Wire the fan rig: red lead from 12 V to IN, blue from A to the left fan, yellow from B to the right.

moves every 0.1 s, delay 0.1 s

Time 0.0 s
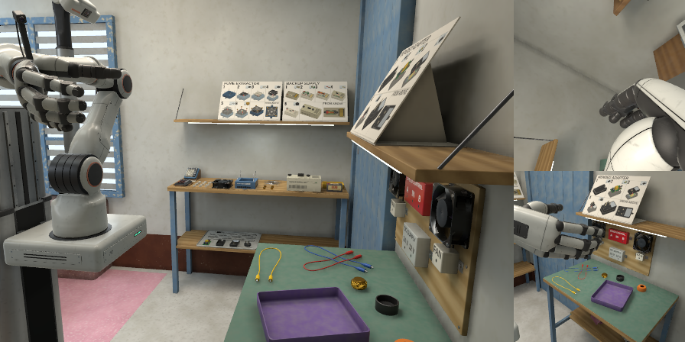C509 R422487425600509499496533406136t521485675i530648677m506649678r482650673l460647646e376477560

hold
B503503500
B510511500
B520522500
B529532500
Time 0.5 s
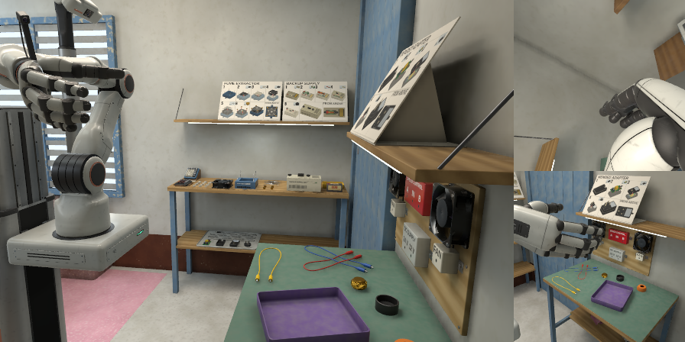C509 R426487428600509499496533406136t521485675i530648677m506649678r482650673l460647646e381477564

B535539500
B539543499
B539543499
B537540500
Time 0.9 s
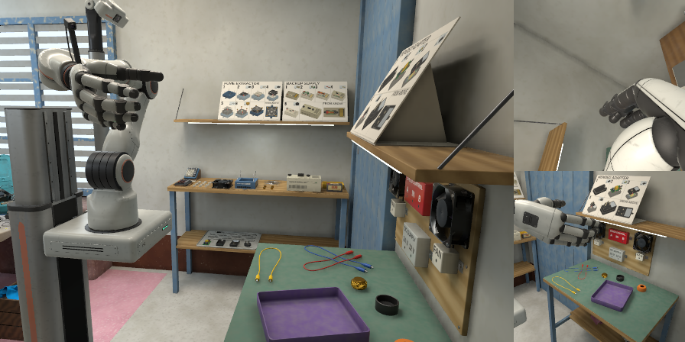C509 R446487444600509499496533406136t521485675i530648677m506649678r482650673l460647646e401477579

R500500499 B530533500
B523526500
B515516500
hold
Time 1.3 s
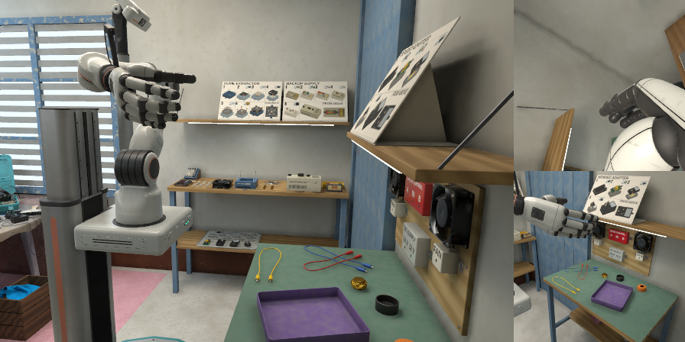C509 R459487455600509498495532405136t521484675i530648677m506649678r482650673l460647646e413477589

hold
hold
hold
hold
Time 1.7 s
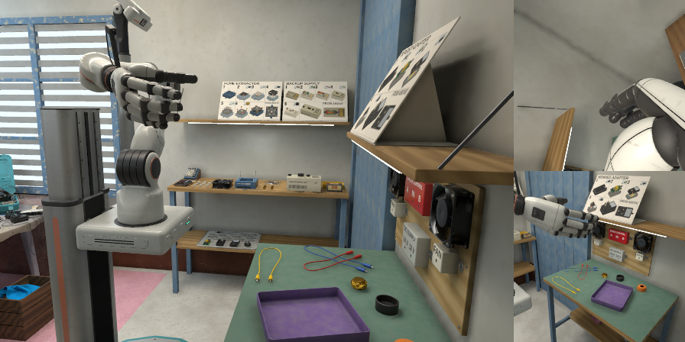C509 R458487454600509499496533406136t521484675i530648677m506649678r482650673l460647646e413477589

hold
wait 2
Ri498500500m500486500r500495501
Ri495500500m500451489r500467498l502482507
Ri493500499m502423457r502419471l506440504
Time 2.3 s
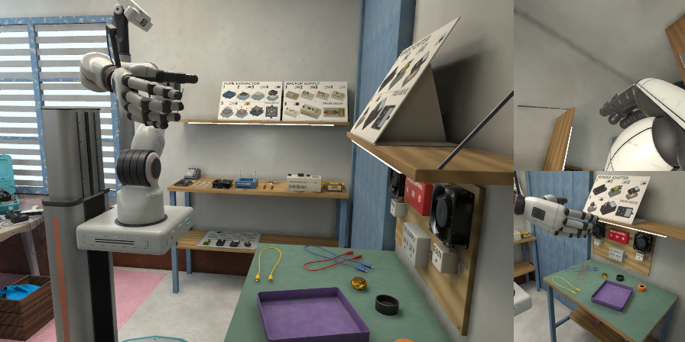C509 R458487454600509499496533406132t521485675i528648677m506628676r482638674l461643648e413477589

Ri494500499m503433436r503418436l510413472
Rm504466448r503450428l508433436
Rr501488453
Rm500498490r501500483l501498470
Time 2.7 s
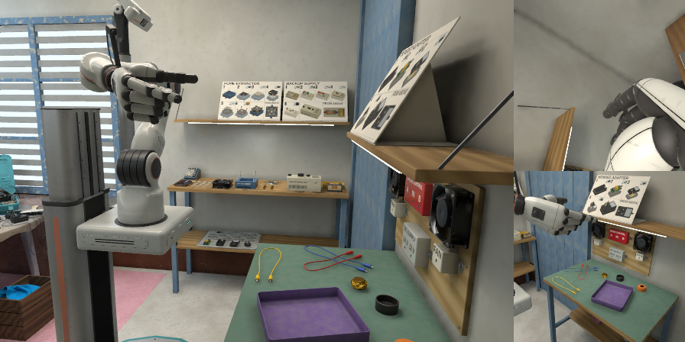C509 R458487454600509499496533406099t521484675i522648676m509562612r486557599l470553596e413477589

Rm500500493r500501496l500502490
Rr500500498
Rl500501496
Ri500498501
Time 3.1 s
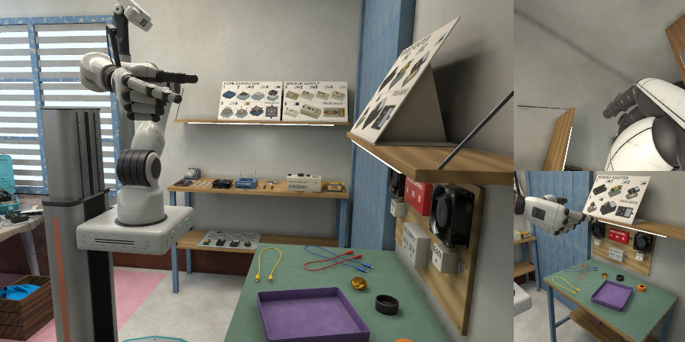C509 R458487454600509499496533406100t521484675i522648676m509562605r486557594l470556586e413477589

R502504498501498501500t500506501i500487502
R505510494503495502500t500511501i500481502
R510518491505491503500t500512501
R515525489506487505500t500513500i500489500
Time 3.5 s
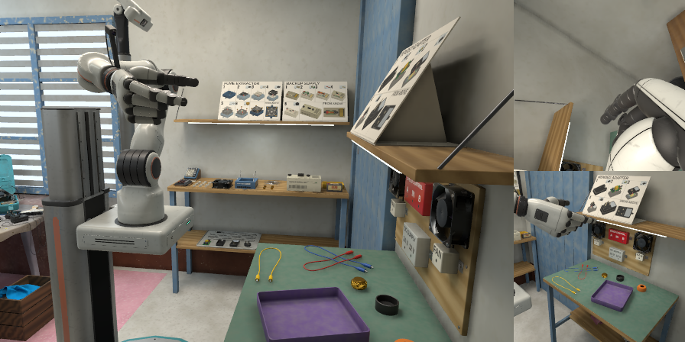C509 R460491452599512507502537407080t522495677i522630678m509562605r486557594l469556585e410472583

R521532489506484507500t500512500i500488500
R528539491506482510500t500512500i500488500
R535542496506482512500t500513500i500488498
R539541502504483513500t500512500i500488489
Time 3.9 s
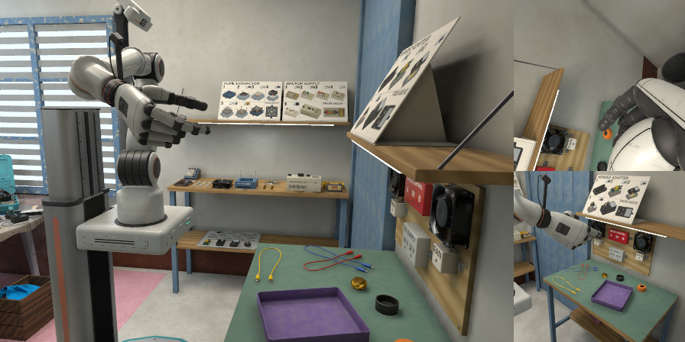C509 R472508450591523534521547414057t522510677i522616678m509562605r486557594l469556585e403460560

R540539509501486513500t500510499i501488482
R542537514500488514500t500509494i502489482
R542533519498490514500t500510487i502490490
R543532522497492514500t500509484i501490496
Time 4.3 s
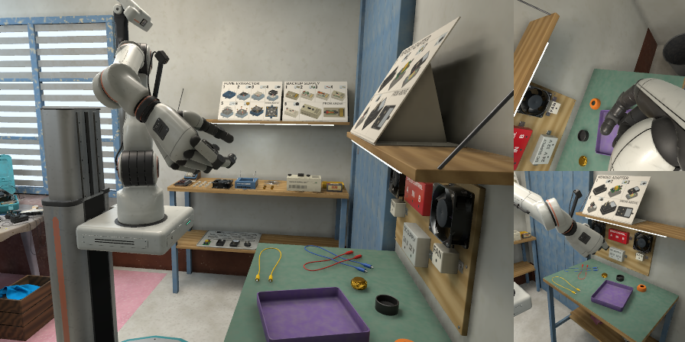C509 R489525457575539553528553420035t522524671i524599657m509562605r486557594l469556585e399457546

R543530526495494513500t500504490
R542528528494495512500t501507490i500494499
R542527529493495511500t502511494
R543527531492496510500i500497500
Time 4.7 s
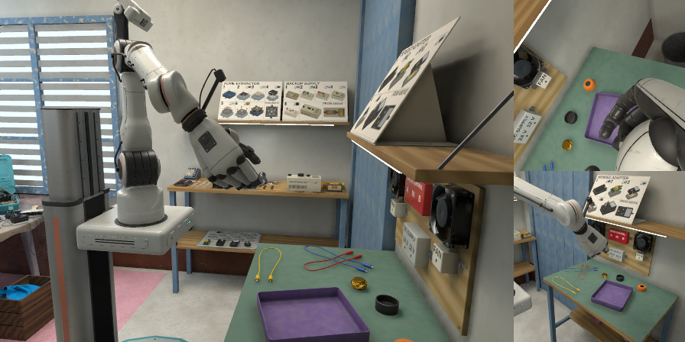C509 R507540469560556557527553419020t523535656i524591656m509562605r486557594l469556585e399457539

R542527532492496509500t501507499
R541527532492496507500t501503500
R540528531492497506500
R540530533492497506500t500502500
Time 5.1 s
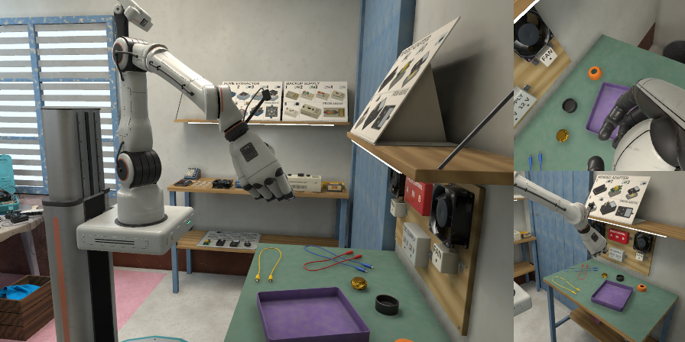C509 R525553482548570553526547415013t524542655i525590657m509562605r486557594l469556585e404457533

R539530533492496504500t500502498i501495498m500500499r500500499l501500499
R537530532492496503500t500501500i500499500m500500501r501500500l501500500
R536531532493496502500t500503499i500497499m500500499r500500499l501500499
R537532534493495502500t500500501i500502501m500500501r500500501l500500501
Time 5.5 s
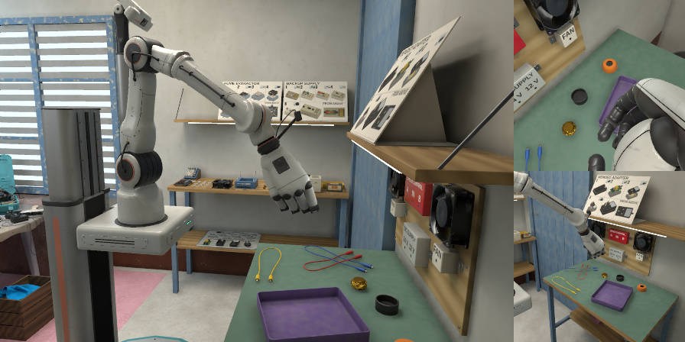C509 R541568495539579548529539413010t524544654i525588656m509561605r486557593l470556584e418458527

R537531534493495501500
R536532534493495500500
R534532533494494499500
R534532533495494498500
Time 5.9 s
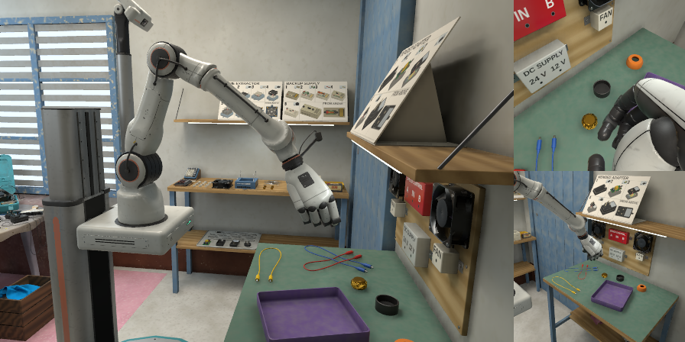C509 R557583509532585543537531412010t524544655i525589657m509561605r486557594l470556585e436463527

R535532533495495498500
R535533533495494497500l501500499
R533532532495494497500
R532532532495494497500
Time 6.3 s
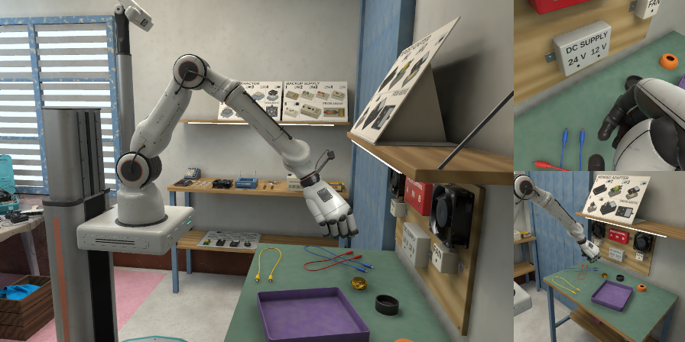C509 R572599524529587539546523414011t524543655i525589657m509562605r486557594l470556585e454473530

R528528528496495496500
R524523523497496496500
R519516518498497496500
R513510512499498497500
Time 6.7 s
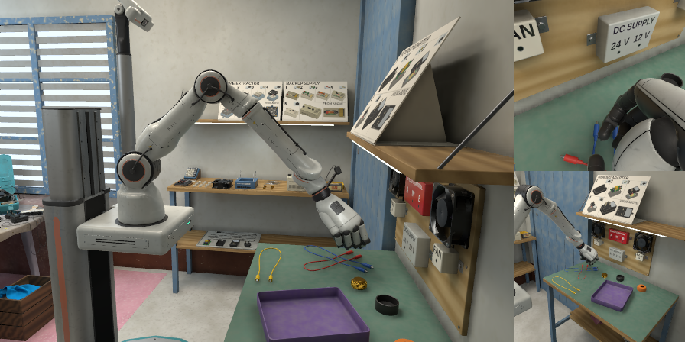C509 R583611534529588537553517417011t524543655i525589657m509562605r486557594l470556584e465482534

R507505507
hold
hold
hold
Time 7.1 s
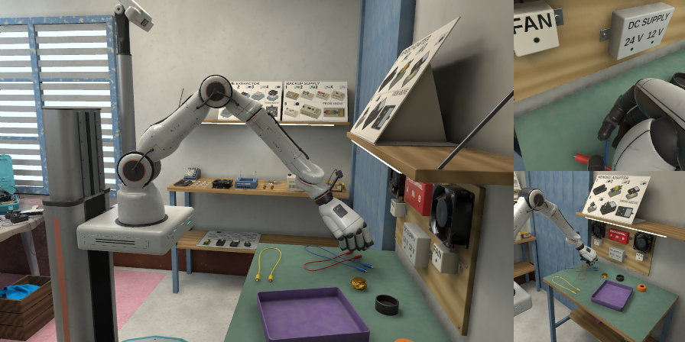C509 R585612536530588536554516417011t524543655i525589657m509561605r486557594l470556584e467484535

hold
R500499500
R500500500
R501503501
R502506503
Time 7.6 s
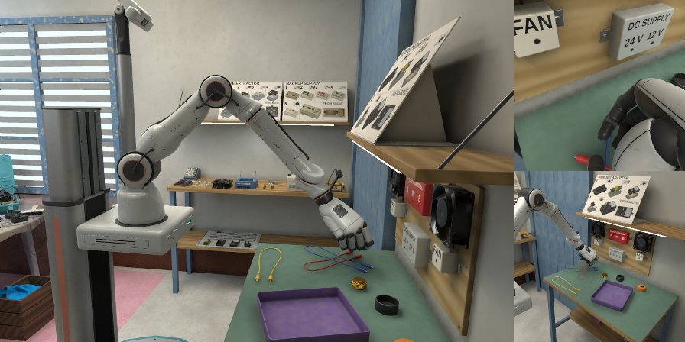C509 R586613536530588536554516417011t524543655i525589657m509561605r486557594l470556584e468484535

R504510505500499500500
R505513506499498500500
R505515505500497499500
R504517504500497499500
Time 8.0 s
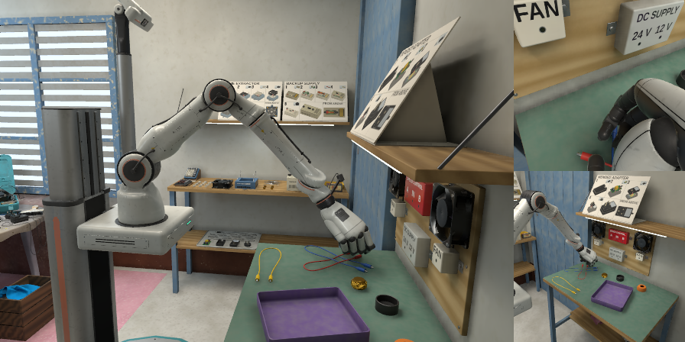C509 R588618538529588537555516418011t524543655i525589657m509561605r486557594l470556584e471489536

R502514502
R500512501
R500508500
R500505499
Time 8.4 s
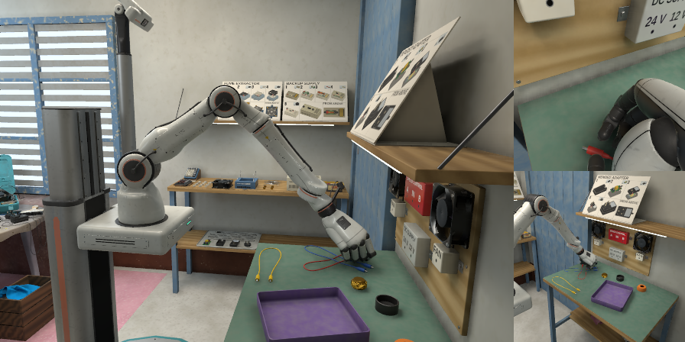C509 R589625539529588537557515419011t524543655i525589657m509562605r486557594l470556584e474492536

R499501499
hold
hold
hold
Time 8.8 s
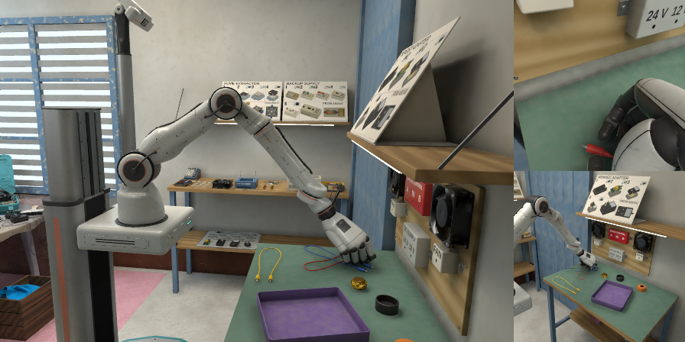C509 R589626539529588537557515419011t524543655i525589657m509562605r486557594l470556584e475493536

hold
hold
R499498499
R498498499
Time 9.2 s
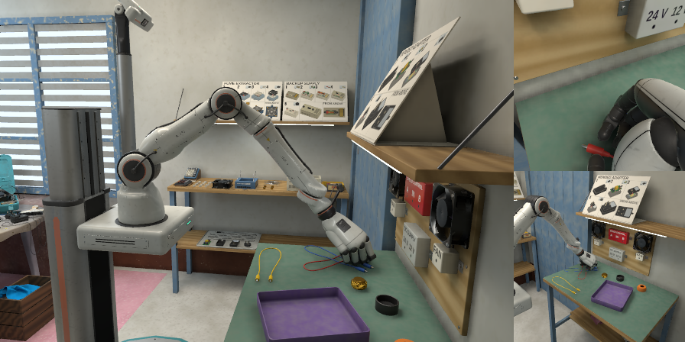C509 R589626539529588537557515419011t524543655i525589657m509562605r486557594l470556584e475493536

hold
hold
hold
R499500500
R499502500501500500500
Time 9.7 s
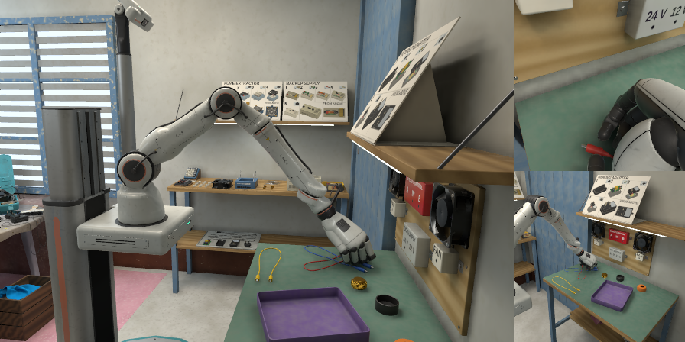C509 R589626539529588537557515419011t524543655i525589657m509561605r486557594l470556584e475493536

R499503499
R499499499
hold
hold
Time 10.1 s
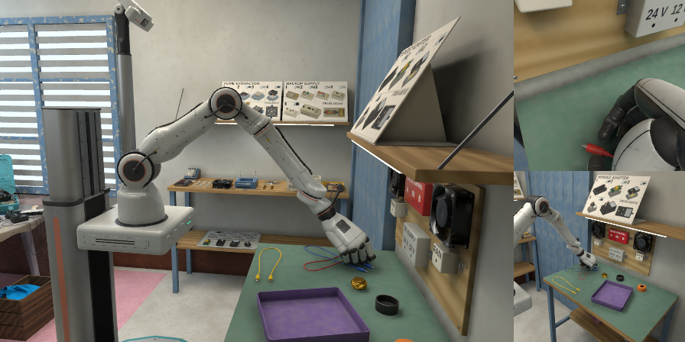C509 R589626539529588538557516419011t524543655i525589657m509561605r486557594l470556584e475493536

hold
hold
hold
Rt500501500i500499500
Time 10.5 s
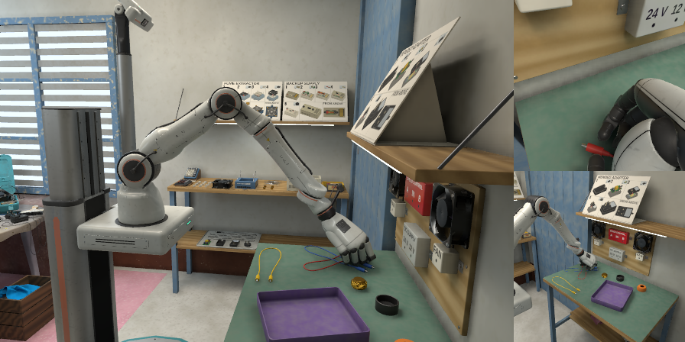C509 R589626539529588538557516419011t524543655i525589657m509561605r486557594l470556584e475493536

Rt500505500i500495500
Rt500505500
Rt500504500i500495500
Rt500503500i501495500
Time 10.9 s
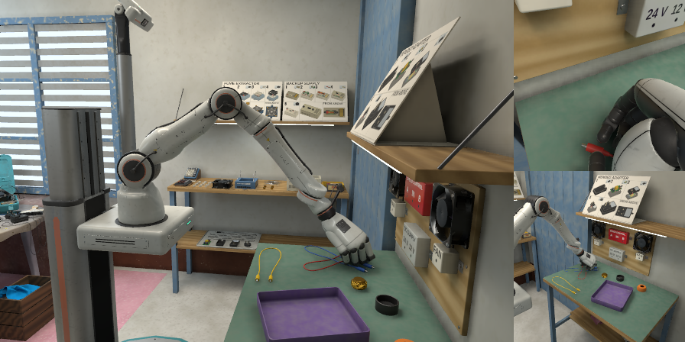C509 R589626539529588538557516419004t524548655i525585657m509561605r486557594l470556584e475493536

Ri501495500
Rt500503500i501495500
Rt500504500i500495500
Rt500504500i500495500
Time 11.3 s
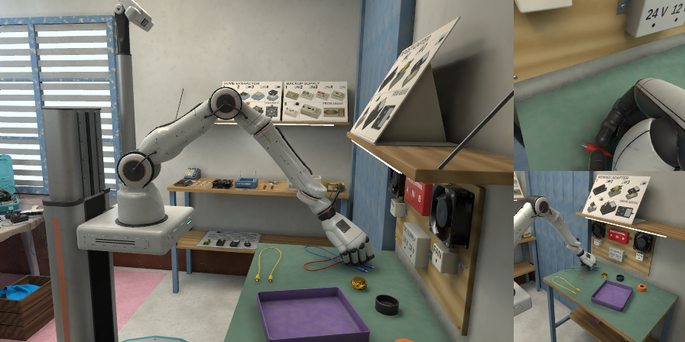C509 R589626539529588538557516419000t524551655i526579657m509561605r486557594l470556584e475493536

Rt500504500i500495500
Rt501504497i501494496m500500499r500500499
R499500499t502513492i503487491m500500496r500500496l500500497
R499501499t503521487i504480485m500499495l501500496
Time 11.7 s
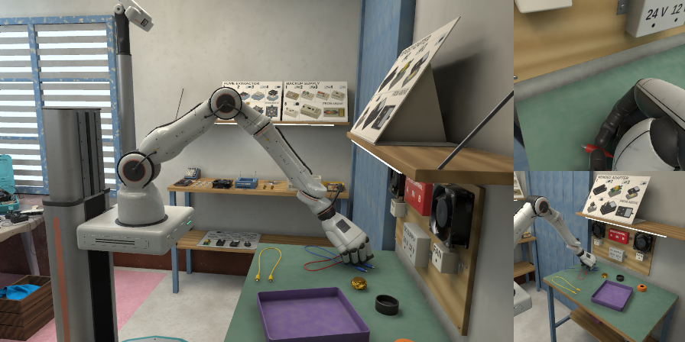C509 R589626539529588538557516419000t525551655i526577657m509561604r486557593l470556584e475493536

Rt503523487i504479486m500500495r500500496
R499500500t503524487i504478486m500500495r500500496l501501496
R499501500t502520490i502482489m500500495r500500496
Rt501515493i502486492m500500496r500501496l500501497
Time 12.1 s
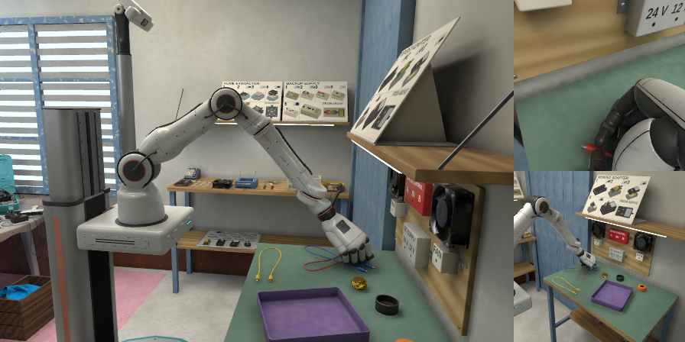C509 R589626539529588538557516419000t525552655i526577657m509561597r486557587l470557578e475493536

Rt501513494i502488493m500500496r500501496l500501497
Rt501515493i502486492m500500496r500501496l500501497
Rt502517491i503484490m500500496r499501496l500501497
Rt503519490i504482489m500501497r499501497l500501497
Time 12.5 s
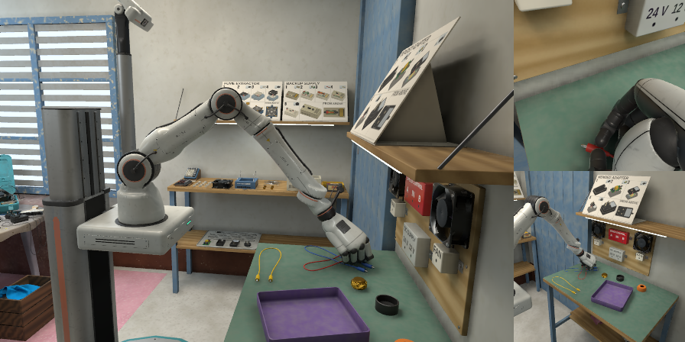C509 R589627539529588538557516419000t525552655i529577658m509561592r486558582l470558575e475493536

Rt503521489i502480487m500502498r499502498
Rt503522488i498479486r500502498l500501498
Rt505523487i504478485m500502499
Rr500502499
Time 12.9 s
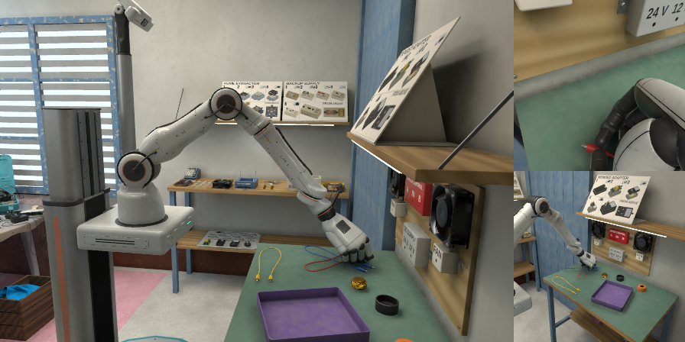C509 R589627539529588538557516419000t523552655i527577657m509563589r486560580l469559572e475493536

R499499500
R499496499
R499490499
R499485500
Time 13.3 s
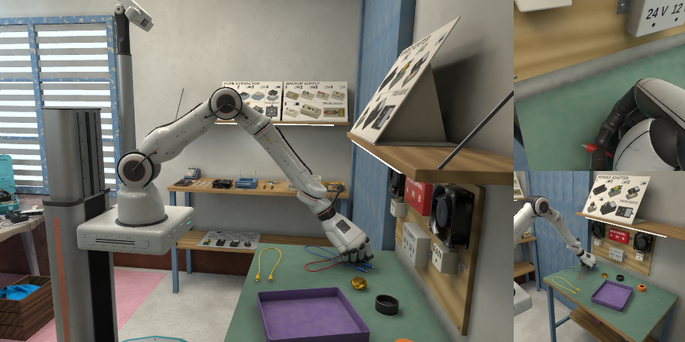C509 R589625539529588538557516419000t523552655i526577657m509564589r486561579l469559572e474492536

R499481500
R499480500
R499481499
R499484500
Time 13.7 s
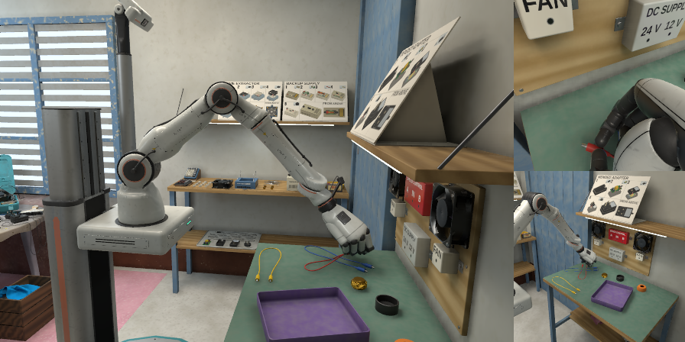C509 R589617539529588538557516419000t523552655i526577657m509564589r486561579l469559572e471488536

R499490500
R499495500
hold
hold
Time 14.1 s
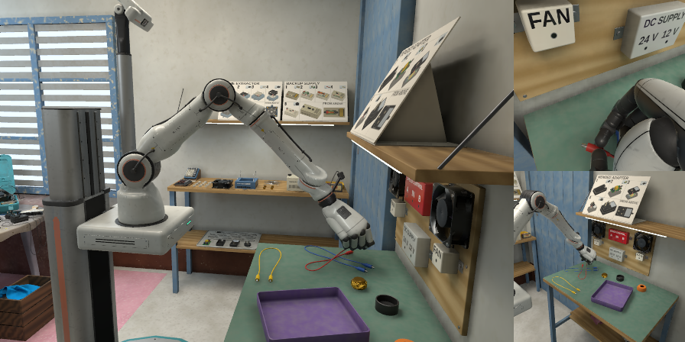C509 R589614539529588538557516419000t523552655i526577657m509564589r486561579l469559572e470487536

R499491492500502500500
R500481484500506499500
R500473475499509498500
R499471469499512498500
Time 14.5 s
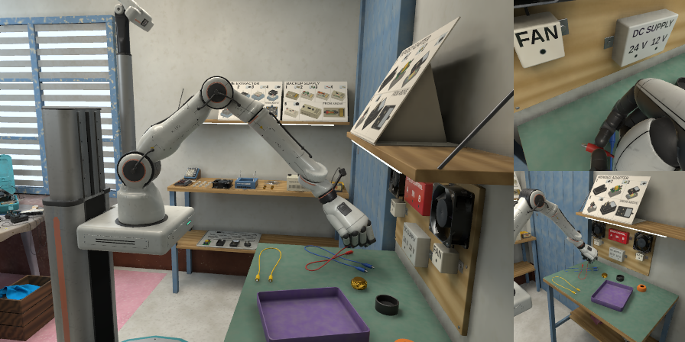C509 R589608533533588535551515415000t523552655i526577657m509564589r486561579l469559572e467483535

R499472459500515498500
R499478451501518498500
R499487445502521498500
R499495443502522498500
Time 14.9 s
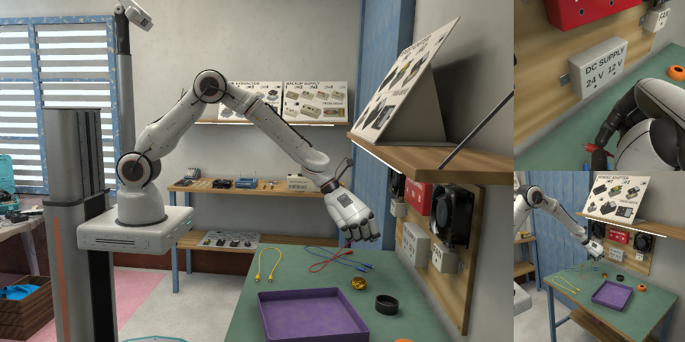C509 R589598512544586526527515405000t523552655i526577657m509564589r486561579l469559572e464480530

R499500444501521498500
R498501446501521498500
R498500453501519498500
R498500461500515498500
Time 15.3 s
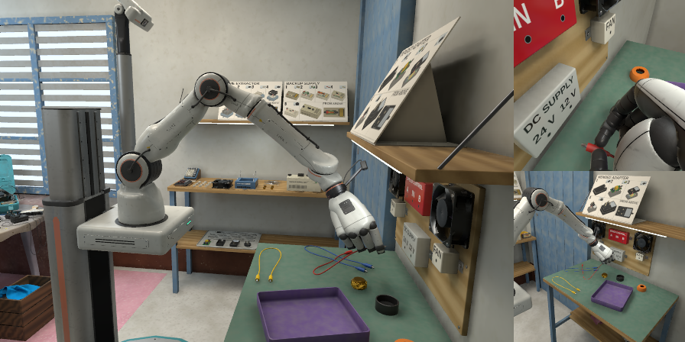C509 R589598489553584514498517402000t523552655i526577657m509564589r486561579l469559572e466484525

R498500472500511498500
R498500481500508498500
R499500490
hold
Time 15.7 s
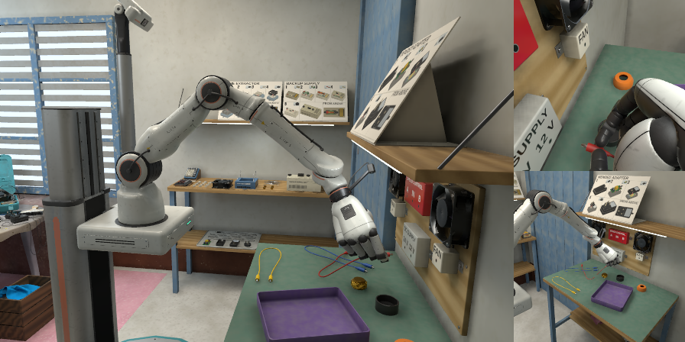C509 R589598479556582508487518403000t523552655i526577657m509564589r486561579l469559572e468486522

Rt507523487
hold
hold
R502499501
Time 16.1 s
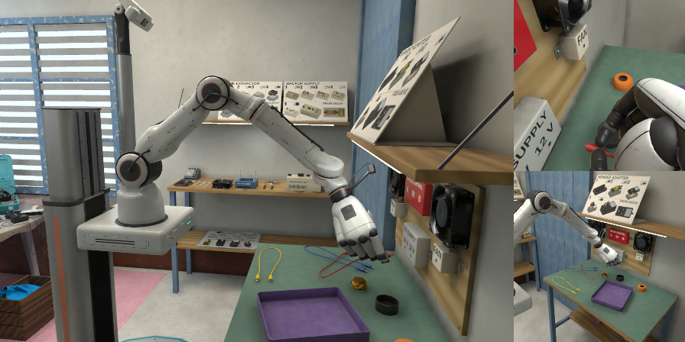C509 R589598479556582507487518402000t523552655i526577657m509564589r486561579l469559572e468486522

R505500502
R507500502500501500500
R508500502
R509500503
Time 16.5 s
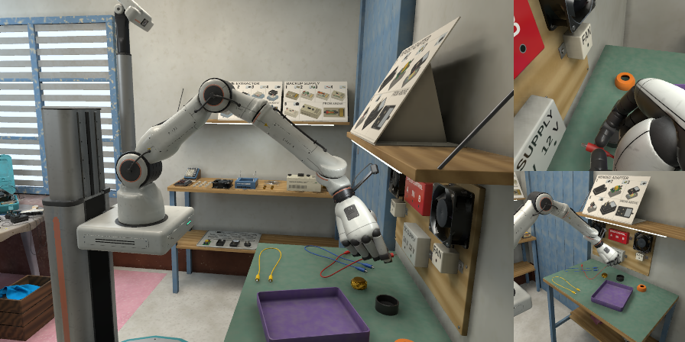C509 R592599480556583507486518403000t523552655i526577657m509564589r486561579l469559572e470488523

R510500502
R511500501499500500500
R510499501
R509499501500500500500
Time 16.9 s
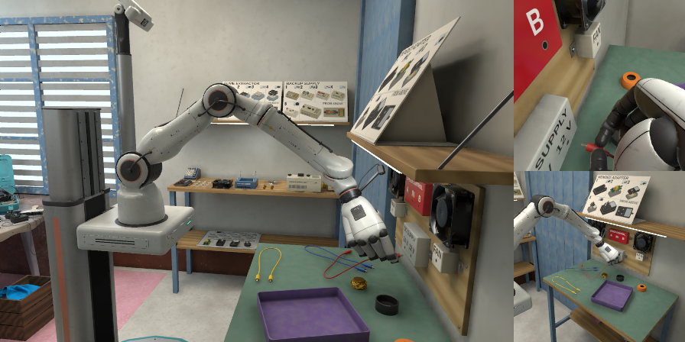C509 R597599481556583506486517402000t523552655i526577657m509564589r486561579l469559572e473492523

R508499499
R507499499
R505499499
R504499499
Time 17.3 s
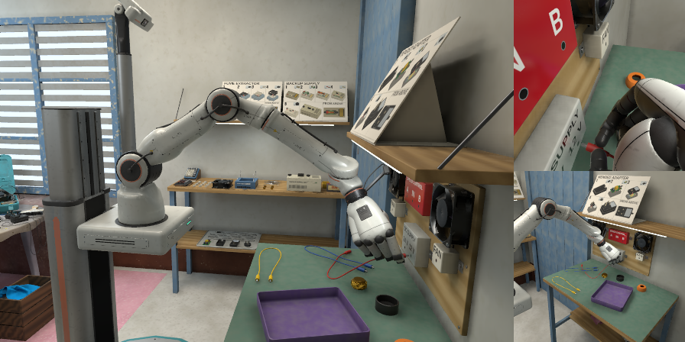C509 R601599481555583506486517403000t523552655i526577657m509564589r486561579l469559572e475495523

R503498499
R502499499
hold
R501496499
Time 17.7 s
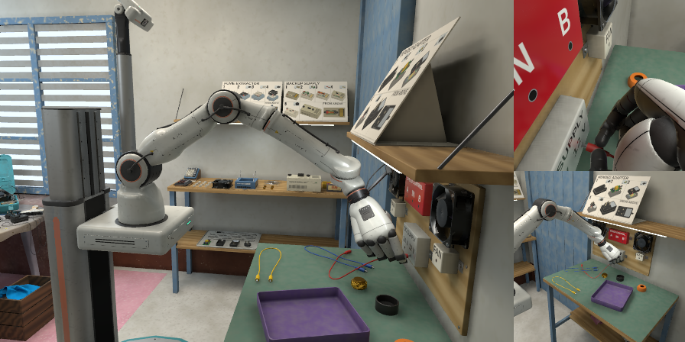C509 R602599480556583506486517403000t523552655i526577657m509564589r486561579l469559572e476496523

R501494499
R501493499
R501493499
R501496500
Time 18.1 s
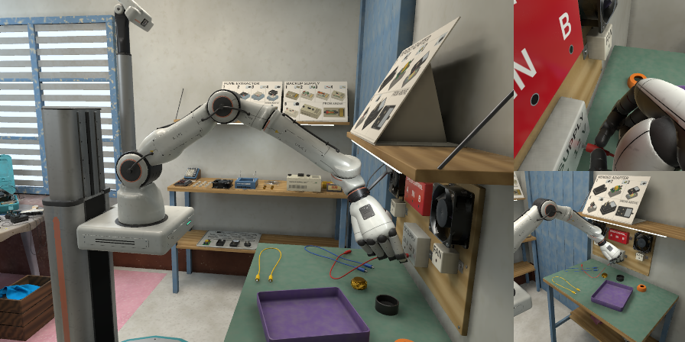C509 R602598480555583506485517403000t524552655i526577658m509564589r486561579l469559572e476495523

R501499500
R500500500
hold
hold
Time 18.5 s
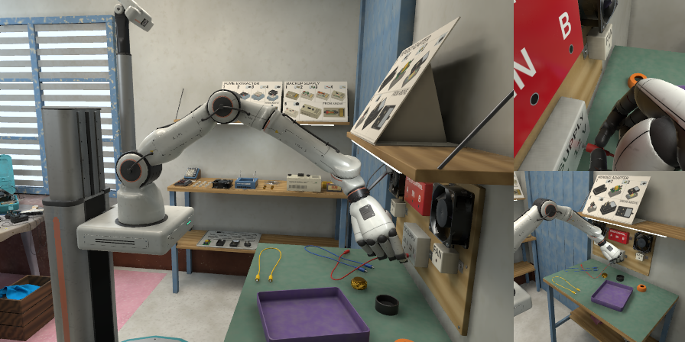C509 R602599480556583506486517403000t524552655i526577657m509564589r486561579l469559572e476495523

R502498500500502500500
R503498500500503500500
R504498501500503500500
R505498500500503500500
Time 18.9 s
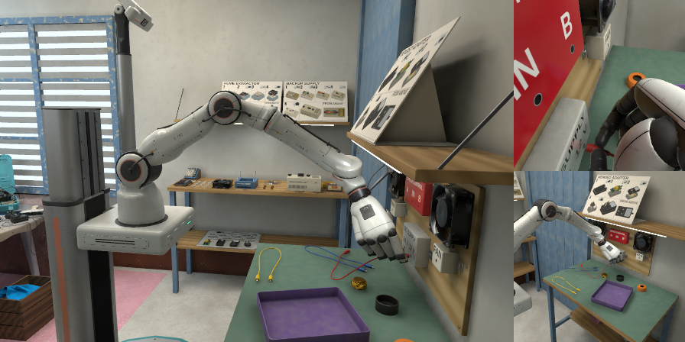C509 R603599480555583504482517403000t524552655i526577657m509564589r486561579l469559572e477497523

R506497500500503500500
R506497500500502500500
R507497499
R508497499t504523487
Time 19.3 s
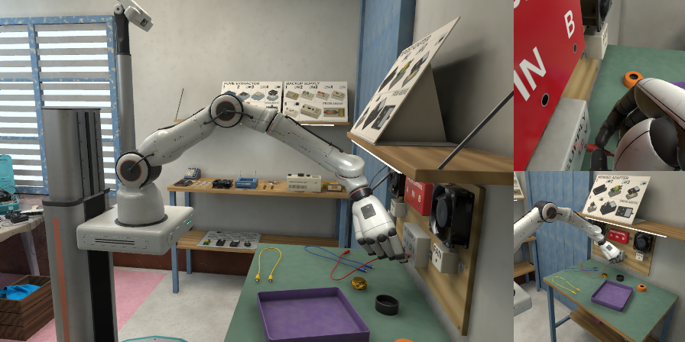C509 R603599480555584503479517404000t523553655i526577657m509564589r486561579l469559572e478499524

R508496499
hold
hold
hold
